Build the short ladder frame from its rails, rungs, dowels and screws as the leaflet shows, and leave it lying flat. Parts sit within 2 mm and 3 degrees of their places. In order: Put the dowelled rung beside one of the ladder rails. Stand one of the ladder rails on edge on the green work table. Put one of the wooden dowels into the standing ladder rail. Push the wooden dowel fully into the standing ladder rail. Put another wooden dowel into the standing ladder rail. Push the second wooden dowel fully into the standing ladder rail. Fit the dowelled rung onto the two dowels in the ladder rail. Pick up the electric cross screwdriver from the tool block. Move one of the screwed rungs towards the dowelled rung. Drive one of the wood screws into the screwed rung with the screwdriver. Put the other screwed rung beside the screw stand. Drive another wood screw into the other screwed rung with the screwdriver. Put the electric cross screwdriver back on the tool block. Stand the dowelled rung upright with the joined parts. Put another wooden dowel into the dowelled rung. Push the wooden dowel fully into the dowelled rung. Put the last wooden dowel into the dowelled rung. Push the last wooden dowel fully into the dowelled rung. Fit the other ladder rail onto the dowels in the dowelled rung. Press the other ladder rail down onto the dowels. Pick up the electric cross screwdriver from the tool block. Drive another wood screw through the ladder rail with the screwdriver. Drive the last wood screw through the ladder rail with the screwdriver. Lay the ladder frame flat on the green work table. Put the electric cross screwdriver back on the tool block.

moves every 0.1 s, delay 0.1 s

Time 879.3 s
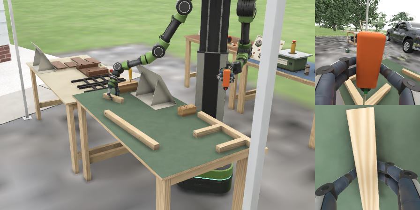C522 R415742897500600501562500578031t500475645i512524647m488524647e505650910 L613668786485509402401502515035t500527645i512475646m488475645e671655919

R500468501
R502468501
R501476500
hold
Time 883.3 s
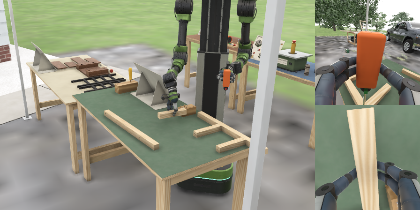C522 R534730794499600502459498591031t500475645i512524647m488524647e547660893 L614668786485509402401501515035t500527645i512475646m488475645e671655919

R552516520498490500500 Li500529488m500531485
R540513519499492500500
R524508512
hold
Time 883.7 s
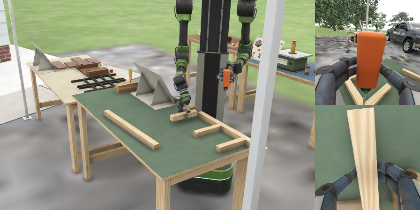C522 R551736800498600500449499586031t500475645i512524647m488524647e550661900 L614668786485509402401501515035t500527645i512475646m488475645e671655919

hold
hold
hold
hold
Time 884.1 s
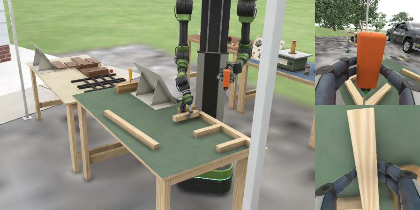C522 R553736801498600500448499586031t500475645i512524647m488524647e550661900 L614668786485509402401501515035t500527645i512475646m488475645e671655919

hold
Rt500511497i500490497
R500499502
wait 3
R501505500499500501500
R501512499499499501500t500509498i500491498m500491498
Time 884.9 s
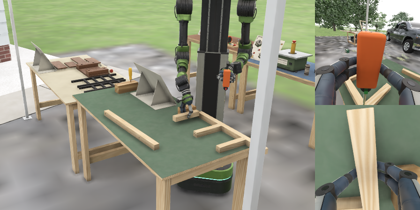C522 R553736801499600500448499586031t500475645i512523647m488524647e550661900 L614668786485509402401501515035t500527645i512475646m488475645e671655919

R502515500i500492498m500492498
R502512500t500508498
R502506501i500493498m500493498
hold
